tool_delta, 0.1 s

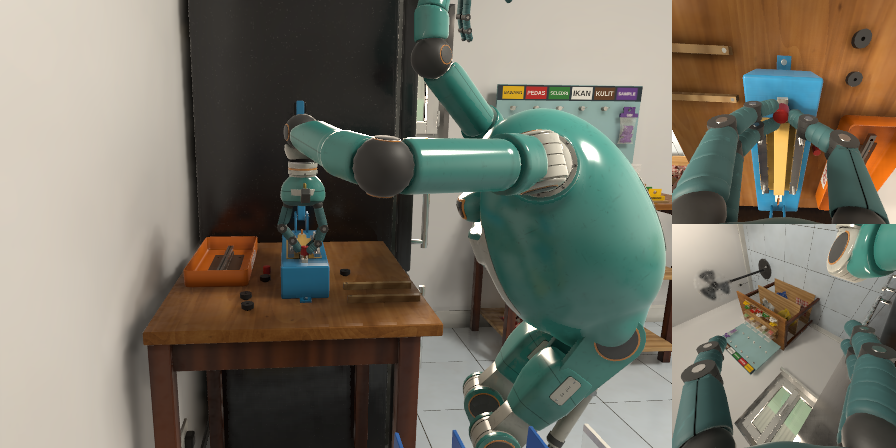R 389 -243 1413, 55 71 43, -73 66 -16, 126, tips 0 -75 146, 12 74 147, -12 74 147. L -66 275 1041, 0 100 0, -100 0 -8, 8, tips 0 12 145, 12 -14 147, -12 -12 146. Base. Camera 381, 0 21 98, 100 -1 0

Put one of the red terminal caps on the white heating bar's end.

L500500504500500500492t500494498i500505498m500506498 B500500500
